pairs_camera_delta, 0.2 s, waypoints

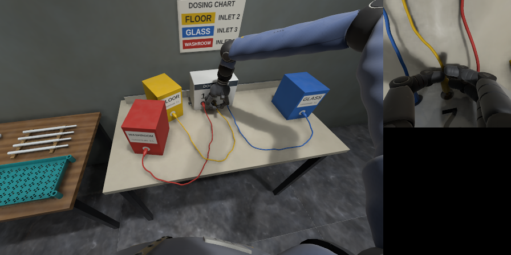R 147 -127 962, -10 63 77, -99 -9 -5, 1, tips 0 -16 160, 15 3 159, -15 13 161. Base. Head 0 48. Camera 686, 0 -66 -75

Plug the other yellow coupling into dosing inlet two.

position x=-3 y=-9 z=+8 rotation rx=+0.2 ry=+0.0 rz=+0.0 grip=-1 thumb thumb_x=+0 thumb_y=+12 thumb_z=-7 index index_x=+0 index_y=-8 index_z=-4 middle middle_x=+0 middle_y=-10 middle_z=-6 | base forward=+0 left=+0 turn_left=+0.0 | head pan=+0.0 tilt=-0.1
